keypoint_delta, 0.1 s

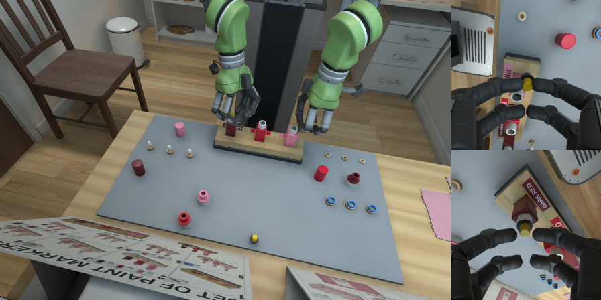R 55 470 518, 16 97 -19, 76 0 65, 16, tips 19 -17 130, 18 15 130, -18 12 129, -18 -13 129. L 229 457 485, -7 100 0, -5 0 -100, 8, tips 19 13 130, 18 -11 130, -18 -8 129, -18 8 129. Base. Camera 1326, 3 76 65, 100 -4 0

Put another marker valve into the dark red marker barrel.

R492483499494501497505501505t500498500i500505500m500506501r500494501 L473480508511499502494499483t500499499i500503499m500500500r500500500 B500500500
